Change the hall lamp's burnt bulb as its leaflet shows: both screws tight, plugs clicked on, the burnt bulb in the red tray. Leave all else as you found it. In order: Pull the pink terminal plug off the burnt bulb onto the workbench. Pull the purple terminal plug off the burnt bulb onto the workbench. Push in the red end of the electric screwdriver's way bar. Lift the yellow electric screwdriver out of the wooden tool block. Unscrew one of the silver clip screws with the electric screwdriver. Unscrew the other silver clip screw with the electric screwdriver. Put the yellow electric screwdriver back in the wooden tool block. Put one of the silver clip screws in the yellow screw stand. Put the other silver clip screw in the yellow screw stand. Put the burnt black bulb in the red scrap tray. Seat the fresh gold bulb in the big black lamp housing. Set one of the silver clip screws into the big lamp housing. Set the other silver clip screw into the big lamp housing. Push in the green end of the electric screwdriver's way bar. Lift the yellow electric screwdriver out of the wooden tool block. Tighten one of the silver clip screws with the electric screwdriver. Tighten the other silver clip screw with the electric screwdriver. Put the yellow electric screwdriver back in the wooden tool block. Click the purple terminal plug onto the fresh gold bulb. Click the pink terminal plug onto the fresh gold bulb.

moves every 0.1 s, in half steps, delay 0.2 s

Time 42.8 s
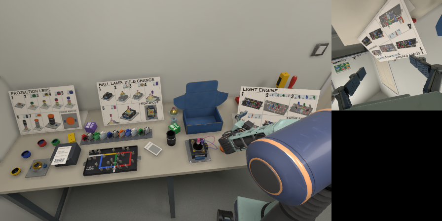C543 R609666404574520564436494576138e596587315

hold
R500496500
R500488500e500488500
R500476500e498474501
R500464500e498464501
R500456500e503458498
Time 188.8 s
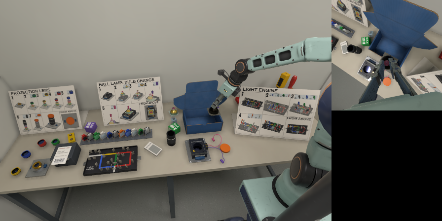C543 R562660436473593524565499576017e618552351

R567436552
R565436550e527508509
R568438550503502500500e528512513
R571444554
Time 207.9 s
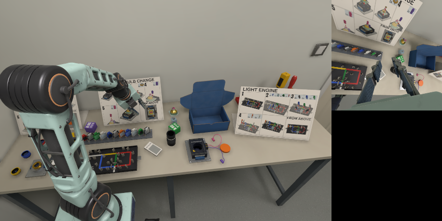C543 R456654421519588543578460548038e437546317

B500514500
B500512499
B500510499
B500508500
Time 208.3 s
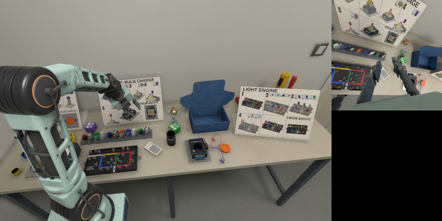C543 R449654421519588543578460548038e430546316

B500506500
B500504500
hold
hold
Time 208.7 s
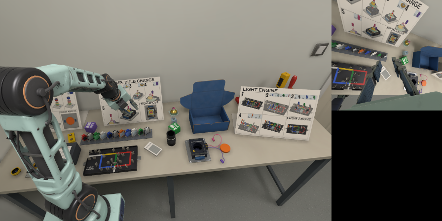C543 R446654420519588543578460548038e427546316

hold
R508504507501504502500
R517508518502508503500
R532516533505516506500
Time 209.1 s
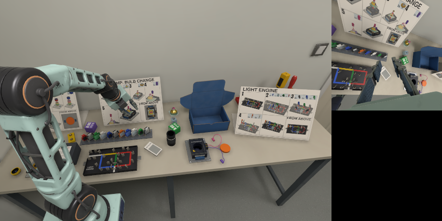C543 R446654421519588543578460548038e426546316

R546524548509522511500
R560532559508526514500
R568534566510530515500
R569534570512534516500
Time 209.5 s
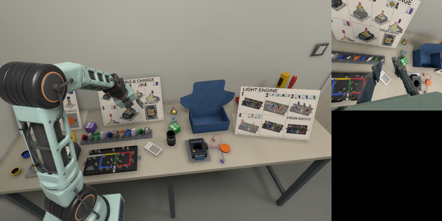C543 R454658429519587545586463535038e430548323

R569534570512534516500
R570534569512532516500
R570534569514532514500
R570534569515534516500
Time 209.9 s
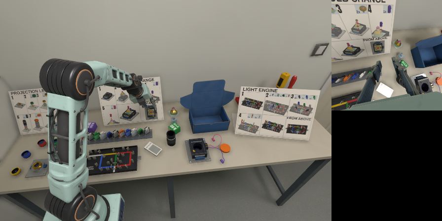C543 R469666444519587546596473510038e439555339

R569534570514532517500
R572534571512532516500
R568534569512532516500
R560530562512528516500
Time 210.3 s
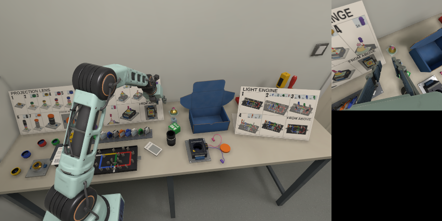C543 R485674460520585549598486484038e447566353

R555526553511524514500
R540518537509518508500
R520510522505510503500
R509502511504504502500
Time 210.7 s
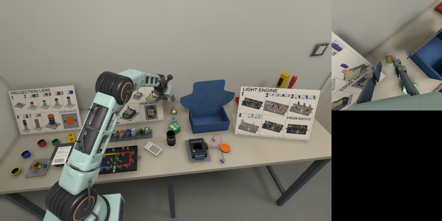C543 R497680473521584551594498465038e455580363

hold
hold
R497500500
hold
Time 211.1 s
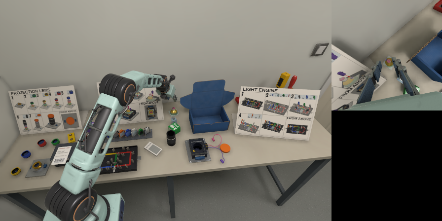C543 R499681475521583552592500462038e457583365

hold
hold
R501510502
R502522503
R503540508499500498500
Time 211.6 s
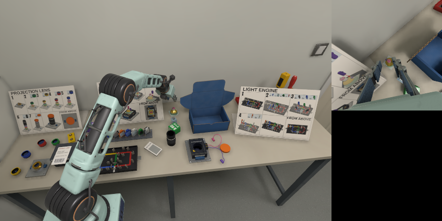C543 R499681475521583552592500462038e457583365

R505550509500500497500
R503556510
R505552509
R505542506500500497500
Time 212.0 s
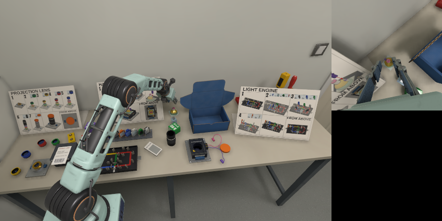C543 R499689476522583552593499462038e457588368

R502528503
R501514502
hold
hold
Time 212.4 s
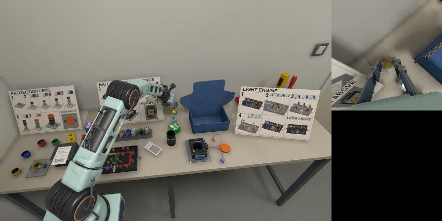C543 R500698478523582552593498462038e458594372

R498498501
hold
hold
hold
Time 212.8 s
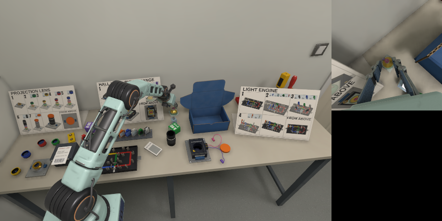C543 R500699478523582552593498462038e458594372

R501510504501502502493
R503522510
R504534515
R504538515
R503528510
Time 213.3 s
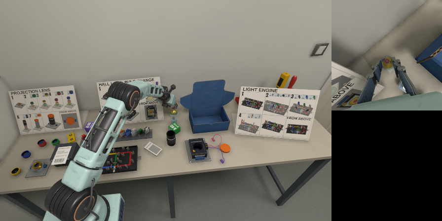C543 R501701479523582552592499461031e458596373

R504516505
R501508502
hold
R500500500
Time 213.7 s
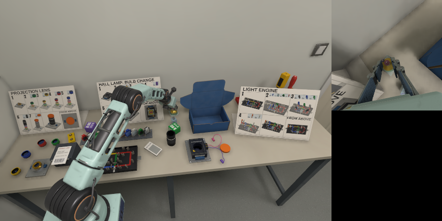C543 R501707481523582552592499462031e459602376

R500500500500500500469
hold
hold
hold
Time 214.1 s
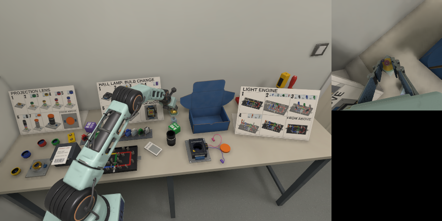C543 R501707481523582552592499462028e459602376

hold
hold
hold
hold
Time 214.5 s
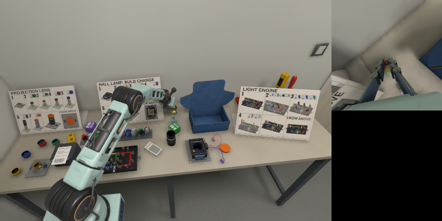C543 R501707481523582552592499462017e459603376

R500496500
R500490500
R500478500
R499468496
R497452492
R494440489
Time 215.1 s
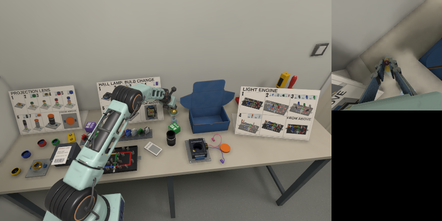C543 R501705481523582552592499462017e458601375

R492430481498502501500
R490432472498506504500
R490442462497512505500
R493456452495520507500
